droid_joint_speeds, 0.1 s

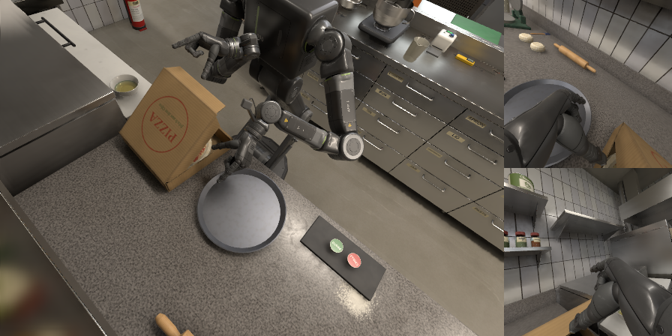R joints 25 -1 -62 136 -73 -98 80, 386 -47 279, 93 10 -36, 32 -72 62, 71, tips 15 -12 123, 15 105 124, 6 43 74, -10 41 66, -22 39 60. L joints 28 48 -36 128 8 -79 130, 506 228 131, 67 -48 -57, -53 -84 9, 72, tips 15 12 123, 15 -106 124, 6 -44 74, -10 -41 66, -21 -39 60. Torso joints 338. Base. Camera 756 532 765, -43 -30 -85, -71 69 12

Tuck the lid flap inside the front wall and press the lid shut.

[0.76, -0.12, 0.05, -0.14, 0.83, -0.37, -0.48, 0.26, 0.000, 0.000, 0.000, 0.000, 0.000, 0.000, 0.000, 0.000, 0.000, 0.000, 0.000, 0.000, 0.000, 0.000, 0.000, 0.47, -0.04, 0.07, -0.52, 1.18, -0.02, -0.60, 0.25, 0.000, 0.000, 0.000, 0.000, 0.000, 0.000, 0.000, 0.000, 0.000, 0.000, 0.000, 0.000, 0.000, 0.000, 0.000, 0.002, 0.000, 0.000, 0.00]
